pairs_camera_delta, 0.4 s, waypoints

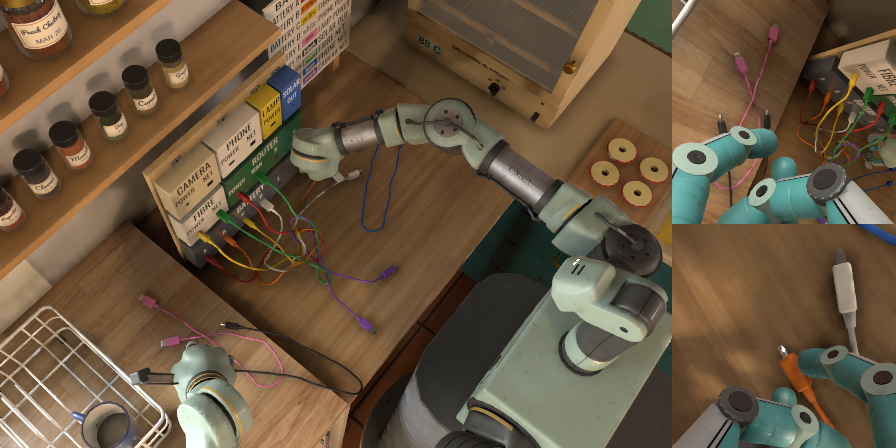R -24 -137 1531, 10 4 99, -26 97 -2, 29, tips 0 29 103, 17 10 146, -17 10 147. L -223 203 1051, -30 -18 94, -32 -91 -27, 21, tips 0 -28 102, 12 -7 146, -11 -7 146. Base. Camera 1333, 2 -45 -89

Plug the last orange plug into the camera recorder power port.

R: position x=+1 y=+2 z=+11 rotation rx=-0.2 ry=-0.6 rz=-0.2 index index_x=+0 index_y=+0 index_z=+0 middle middle_x=+0 middle_y=+0 middle_z=+0 | L: position x=-1 y=+1 z=+0 rotation rx=+0.0 ry=+0.0 rz=+0.0 grip=-1 thumb thumb_x=+0 thumb_y=+1 thumb_z=-3 index index_x=+1 index_y=-1 index_z=-1 middle middle_x=+0 middle_y=+0 middle_z=+0 | base forward=+0 left=+0 turn_left=+0.0
